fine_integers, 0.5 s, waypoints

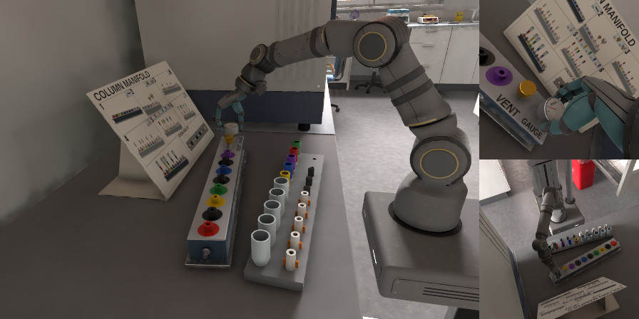R 561 -185 100, -1 0 -100, 98 17 -1, 38, tips 12 8 104, 20 58 105, 5 58 105. Base. Camera 333 674 431, 20 -87 -44, -98 -21 -4
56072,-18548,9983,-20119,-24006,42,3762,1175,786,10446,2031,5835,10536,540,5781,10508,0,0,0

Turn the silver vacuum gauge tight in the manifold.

55723,-19023,9944,-29924,-9431,72,2197,1382,2295,10365,1877,4983,10354,529,4923,10307,7,-5,-2
